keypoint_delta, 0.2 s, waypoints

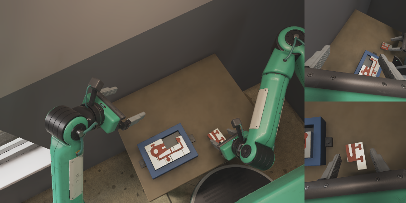R 167 906 221, -30 83 48, 85 1 53, 66. L -142 640 264, 49 70 51, 72 1 -70, 110. Camera 981, -10 92 38, 99 10 0

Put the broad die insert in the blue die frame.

R494522505500500501499500501 L500500501500500497502501498
